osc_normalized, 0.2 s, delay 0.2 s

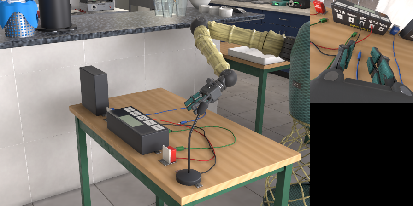R 703 -85 77, 87 16 -47, 18 -98 -1, 46. Base. Camera 1418 1517 731, -30 -89 -34, -95 32 -1

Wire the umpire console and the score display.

[0.065, 0.000, -0.077, 0.001, -0.001, 0.007, 0.44, 0.000, 0.000, 0.000]
